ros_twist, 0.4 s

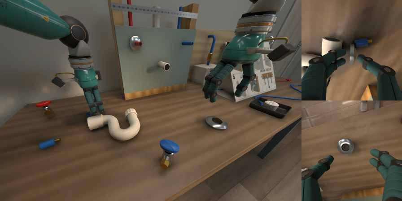R 403 -300 134, 1 -1 -100, 2 100 -1, 82, tips 0 -50 146, 12 49 146, -12 48 147. L 556 102 51, 1 1 -100, 93 36 1, 25, tips 0 21 145, 12 -21 146, -12 -21 146. Base. Head -14 30. Camera 196 -22 265, 84 -21 -50, -24 -97 0

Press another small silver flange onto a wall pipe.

right_twist: {linear: {x: 0.000, y: 0.000, z: 0.000}, angular: {x: 0.00, y: 0.00, z: 0.00}}
right_gripper: {position: 0.082}
right_thumb: {thumb_x: 0.000, thumb_y: 0.000, thumb_z: 0.000}
right_index: {index_x: 0.000, index_y: 0.000, index_z: 0.000}
right_middle: {middle_x: 0.000, middle_y: 0.000, middle_z: 0.000}
left_twist: {linear: {x: 0.001, y: 0.000, z: -0.003}, angular: {x: 0.00, y: 0.00, z: 0.00}}
left_gripper: {position: 0.021}
left_thumb: {thumb_x: 0.000, thumb_y: 0.006, thumb_z: 0.006}
left_index: {index_x: 0.000, index_y: -0.001, index_z: 0.005}
left_middle: {middle_x: 0.000, middle_y: 0.001, middle_z: 0.003}
cmd_vel: {linear: {x: 0.000, y: 0.000}, angular: {z: 0.000}}
head: {pan: 0.00, tilt: 0.00}
